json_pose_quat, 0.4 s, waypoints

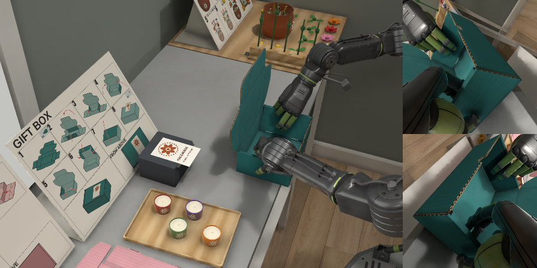R 558 -39 44, 41 -13 -90, 3 99 -13, 33, tips 15 26 123, 24 75 125, 6 72 125, -10 41 63, -21 40 57. L 560 179 35, 43 -7 -90, 5 100 -6, 4, tips 14 -36 123, 23 -55 124, 5 -55 124, -10 -43 56, -22 -41 51. Base. Camera 364 1099 948, 29 -70 -65, -92 -39 1
{"right": {"position": [0.558, -0.039, 0.044], "rotation": [0.209, 0.003, 0.975, -0.069], "gripper": 0.033, "thumb": [0.015, 0.026, 0.123], "index": [0.024, 0.075, 0.125], "middle": [0.006, 0.072, 0.125], "ring": [-0.010, 0.041, 0.063], "little": [-0.021, 0.040, 0.057]}, "left": {"position": [0.560, 0.179, 0.035], "rotation": [0.221, 0.018, 0.975, -0.034], "gripper": 0.004, "thumb": [0.014, -0.036, 0.123], "index": [0.023, -0.055, 0.124], "middle": [0.005, -0.055, 0.124], "ring": [-0.010, -0.043, 0.056], "little": [-0.022, -0.041, 0.051]}, "base": [0.000, 0.000, 0.000]}

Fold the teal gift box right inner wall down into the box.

{"right": {"position": [0.558, -0.040, 0.045], "rotation": [0.210, 0.003, 0.975, -0.068], "gripper": 0.025, "thumb": [0.015, 0.029, 0.123], "index": [0.024, 0.070, 0.124], "middle": [0.006, 0.066, 0.124]}, "left": {"position": [0.559, 0.180, 0.032], "rotation": [0.218, 0.019, 0.975, -0.033], "gripper": 0.000, "thumb": [0.016, -0.060, 0.113], "index": [0.021, -0.045, 0.119], "middle": [0.005, -0.044, 0.118]}}
